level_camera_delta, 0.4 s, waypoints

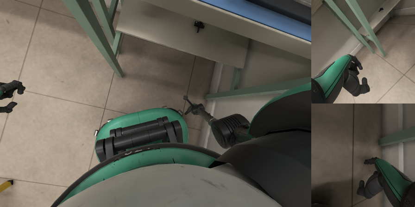R 372 895 -43, -21 87 -45, 75 44 49, 84, tips 17 28 107, 22 113 121, 4 140 114, -9 40 66, -21 39 60. L -402 463 27, 0 100 0, -45 1 -89, 16, tips 17 -25 106, 17 -69 108, 7 -44 74, -10 -40 66, -21 -39 59. Base. Head -15 59. Camera 942, 13 99 2, 99 -13 0

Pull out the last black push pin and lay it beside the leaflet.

R500504500500500500501t499501500i500500500m500500500r500500500l500500500 L500500500500500500499t500500500i500500500m500500499r500500500l500500500
